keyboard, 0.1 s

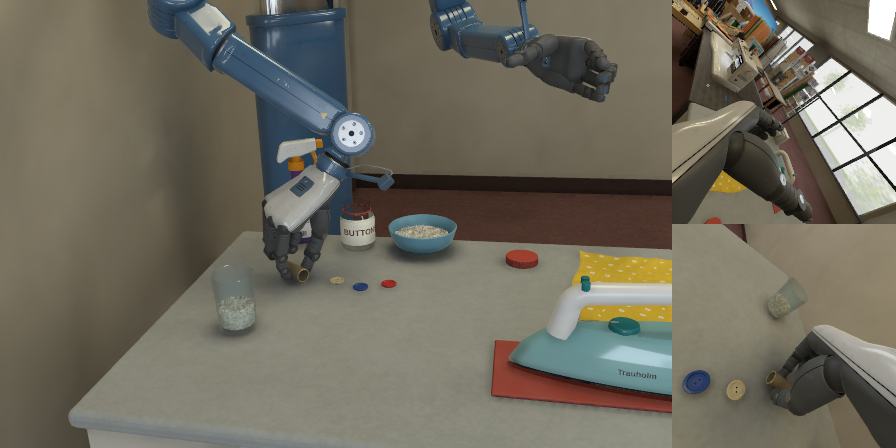R -106 563 1257, -14 97 19, -81 0 -58, 11, tips 21 43 177, 22 88 179, 9 62 105, -14 57 94, -30 55 85. L 401 218 1349, -43 6 -90, -90 -6 43, 136, tips 21 15 175, 30 -148 177, 6 -149 178, -18 -150 173, -40 -147 146. Camera 1468, -2 36 93, 100 5 0

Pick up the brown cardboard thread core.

R> r5 x11 thumb 1 10 -4 index 1 -9 -4 ring 0 0 -1 little 0 0 -1
